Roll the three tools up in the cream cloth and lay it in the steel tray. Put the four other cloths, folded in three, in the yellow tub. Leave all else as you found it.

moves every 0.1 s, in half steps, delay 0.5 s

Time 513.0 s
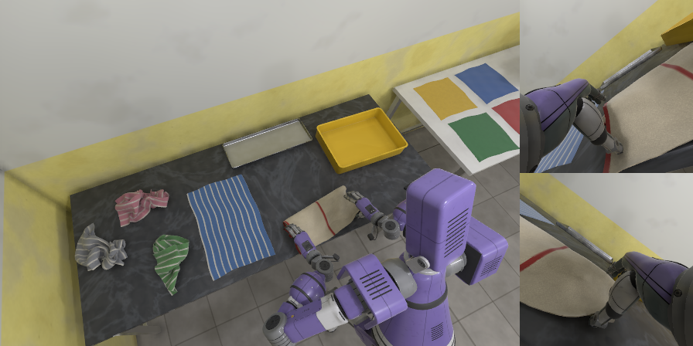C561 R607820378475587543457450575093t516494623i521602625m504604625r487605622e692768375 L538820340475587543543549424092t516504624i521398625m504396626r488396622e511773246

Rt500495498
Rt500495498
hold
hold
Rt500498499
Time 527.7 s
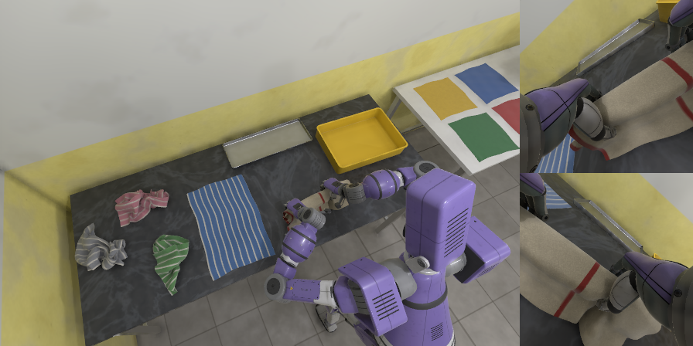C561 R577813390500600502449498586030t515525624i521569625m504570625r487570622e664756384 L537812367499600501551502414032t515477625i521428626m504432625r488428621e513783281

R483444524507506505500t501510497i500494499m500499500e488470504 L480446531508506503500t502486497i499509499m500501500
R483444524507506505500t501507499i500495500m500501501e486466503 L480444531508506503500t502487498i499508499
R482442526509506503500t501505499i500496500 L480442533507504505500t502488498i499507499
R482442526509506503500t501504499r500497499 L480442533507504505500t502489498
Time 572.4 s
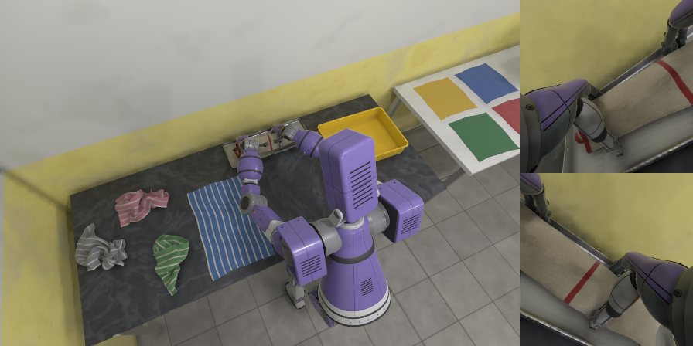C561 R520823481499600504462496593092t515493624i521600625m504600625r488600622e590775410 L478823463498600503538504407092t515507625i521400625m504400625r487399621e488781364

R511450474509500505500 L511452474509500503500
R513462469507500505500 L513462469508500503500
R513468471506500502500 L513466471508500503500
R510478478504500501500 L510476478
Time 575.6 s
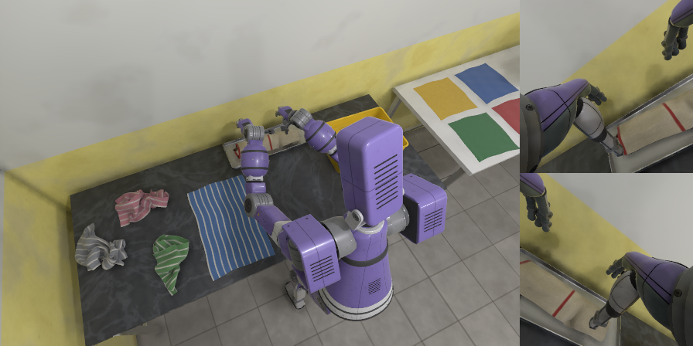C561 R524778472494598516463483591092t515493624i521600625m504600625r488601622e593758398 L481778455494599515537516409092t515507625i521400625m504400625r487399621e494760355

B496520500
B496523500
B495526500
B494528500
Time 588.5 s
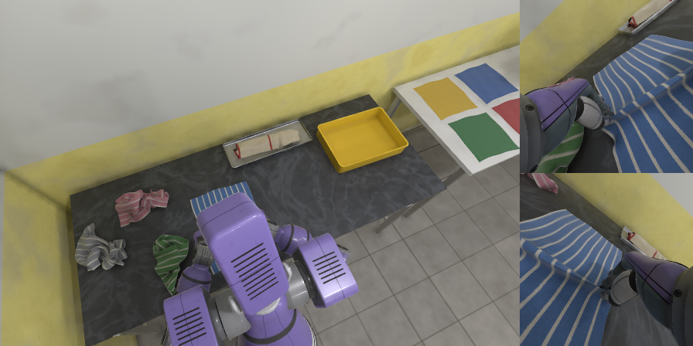C561 R491814356499600503464497593000t514542623i522552626m504551625r487547621e570785311 L436814335499600503537503407000t516458624i523446627m507449625r487453622e421789243

R487424531509500503500 L485422531511502504500e481486559
R486424533509500503500 L483422534511500504500e484484562
R486426533511500504500 L485426537509500505500
R485424537511500504500 L482424538511500506500
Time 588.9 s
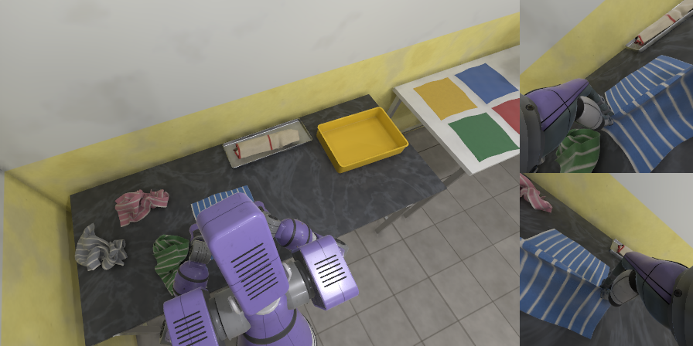C561 R489797360496599510464489593000t514542623i522552626m504551625r487547621e566784318 L435797339496599510536511407000t516458624i523446627m507449625r487453622e419789253

R485428537511502504500 L482428538511502504500
R484424539511502504500 L481426540511502504500
R484428539511500504500 L481428540513500505500
R483430543513500505500e471464545 L481430542513500505500
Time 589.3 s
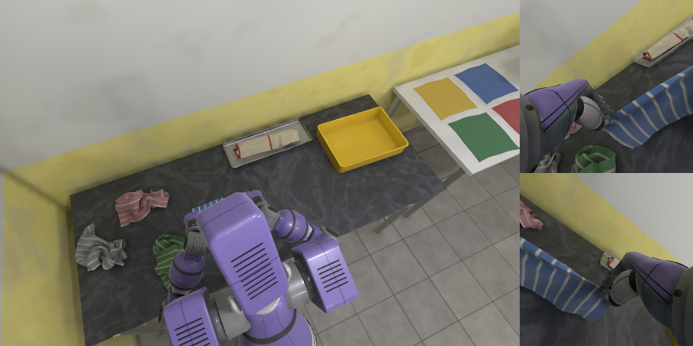C561 R486780367493598518465481592000t514542623i522552626m504551625r487547621e558781328 L432780346494598518535519408000t516458624i523446627m507449625r487453622e416785266

R483434543513502505500e474462542 L480432544513502505500
R482434545511502504500e472462537 L479432548513502505500
R481434548511500504500 L478434549513500505500
R479436552513500505500 L477436551511500504500
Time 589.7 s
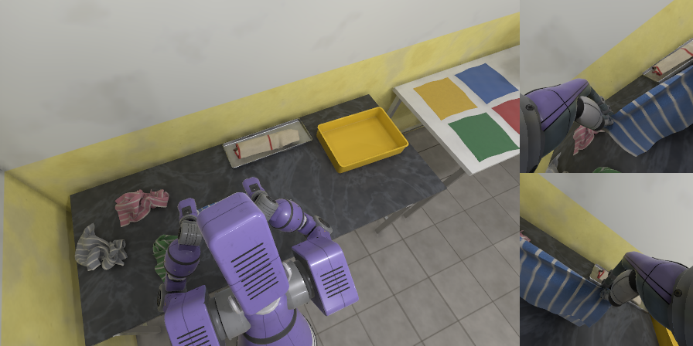C561 R483764375491596526467472590000t514542623i522552626m504551625r487547621e549775338 L428764355491596526533528410000t516458624i523446627m507449625r487453622e414779279

R477438553513500505500 L476438555513500505500
R477440553513502505500 L474438554513500507500
R481446548511502506500 L475446551511502506500
R483456543509500505500 L480456544509502503500
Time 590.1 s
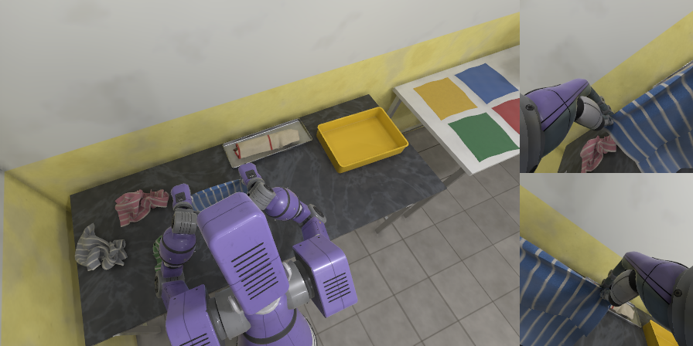C561 R479749384488593534468464588000t514542623i522552626m504551625r487547621e543767346 L424749365488593535531537412000t516458624i523446627m507449625r487453622e412772290

R486468533508500503500 L486468533509500503500
R491478524506500502500 L489476524
R495488513504500501500 L493488514504500501500
hold
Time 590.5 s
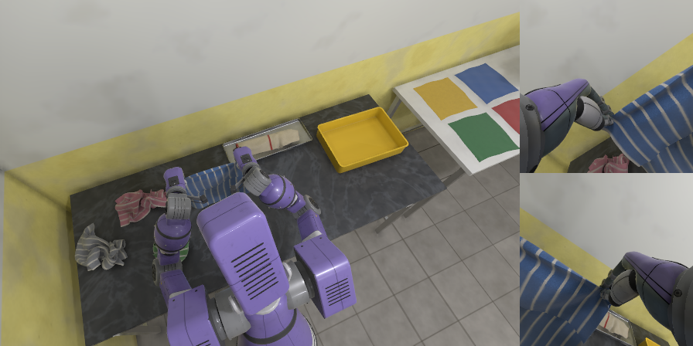C561 R474736396486589542470455584000t515542623i522552626m504551625r487547621e538759351 L419736376485589542530545416000t516458624i523447627m507449625r487453622e411763298

hold
hold
hold
hold
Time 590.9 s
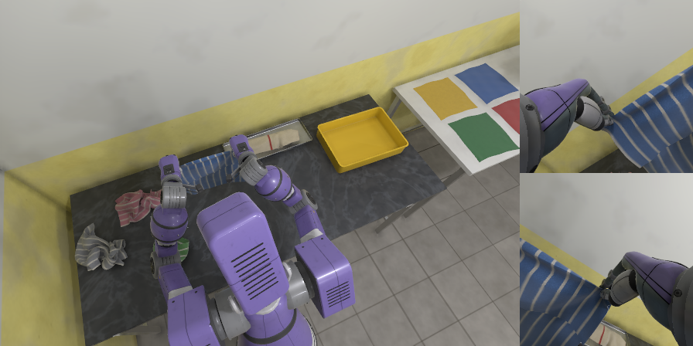C561 R472729402484587546471451582000t515542623i522552626m504551625r487547621e536756353 L417729383483587546529549418000t516458624i523447627m507449625r487453622e411760301

hold
hold
hold
hold
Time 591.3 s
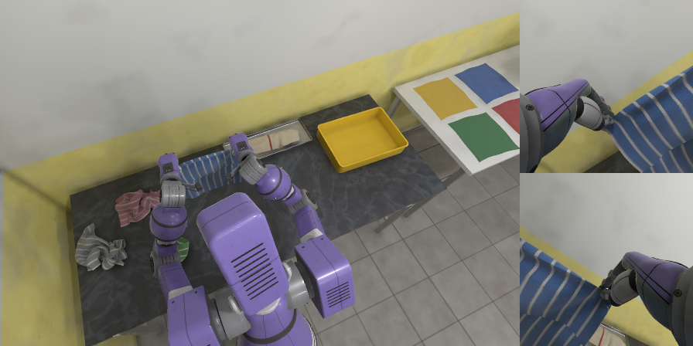C561 R471729402484587547471451582000t515542623i522552626m504551625r487547621e536756353 L417729383484587547529550418000t516458624i523447627m507449625r487453622e411760301

hold
hold
hold
hold
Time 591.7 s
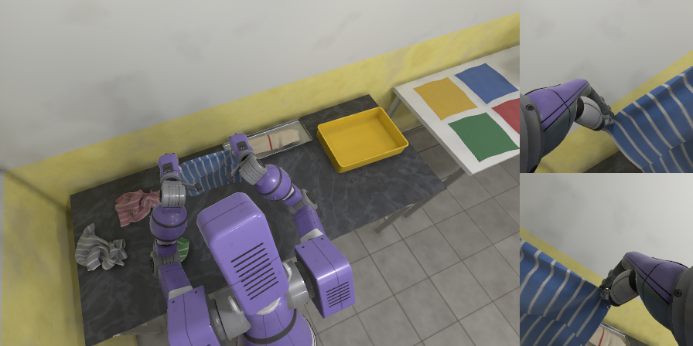C561 R471729402484587547471451582000t515542623i522552626m504551625r487547621e536756353 L417729383483587547529550418000t516458624i523446627m507449625r487453622e411760301

hold
hold
hold
hold
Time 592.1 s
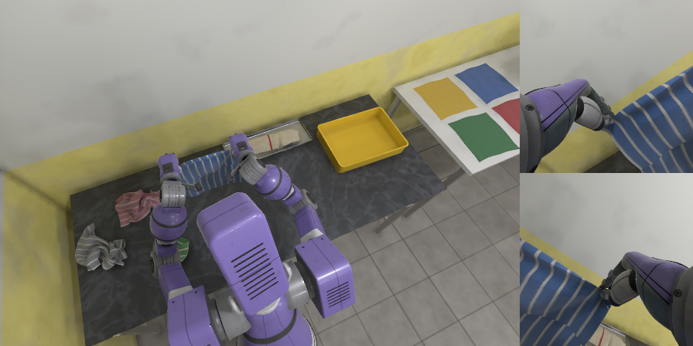C561 R471729402484587547471451582000t515542623i522552626m504551625r487547621e536756353 L417729383483587547529549418000t516458624i523446627m507449625r487453622e411760301

hold
hold
hold
hold
hold
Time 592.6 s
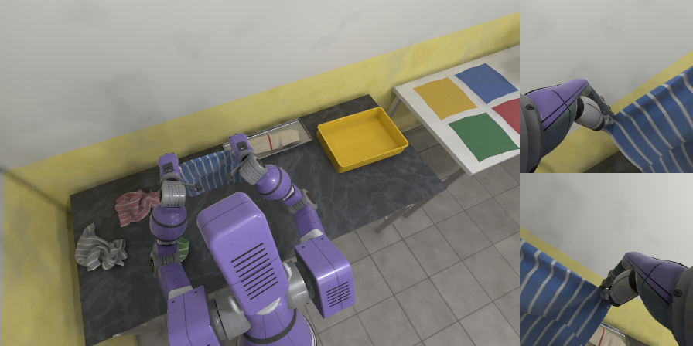C561 R471729402484587547471451582000t515542623i522552626m504551625r487547621e536756353 L417729383483587547529550418000t516458624i523446627m507449625r487453622e411760301

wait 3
B500499500
B500497500
B500495500
B500493500
B500492500
B500490500
B500488500
B500487500
B500485500
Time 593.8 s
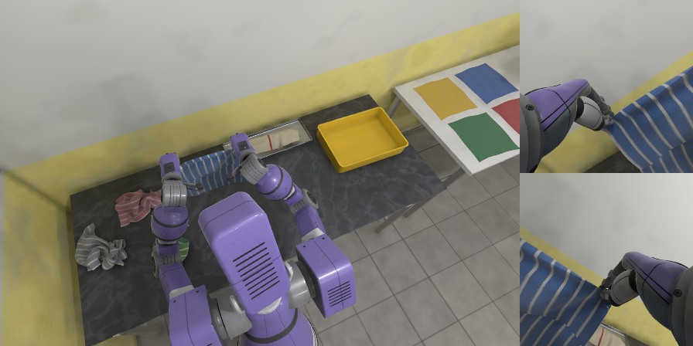C561 R473729403484587547471451582000t515542623i522552626m504551625r487547621e538756354 L418729384484587547529550418000t516458624i523446627m507449625r487453622e413760302

B500483500
B500481500
B500480500
B500479500
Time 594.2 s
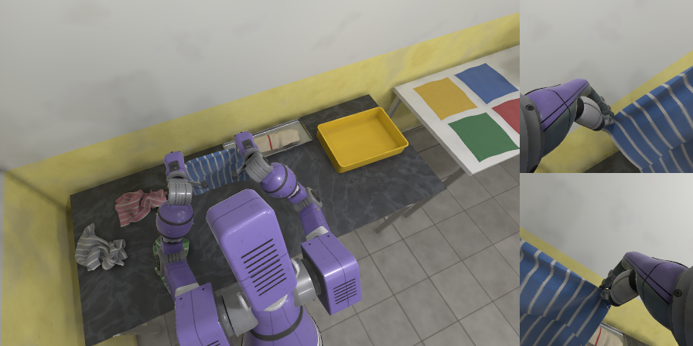C561 R478729405484587547471451582000t515542623i522552626m504551625r487547621e542756356 L423729386484587547529550418000t516458624i523446627m507449625r487453622e417760304

B500477500
B500476500
B500474500
B500473500
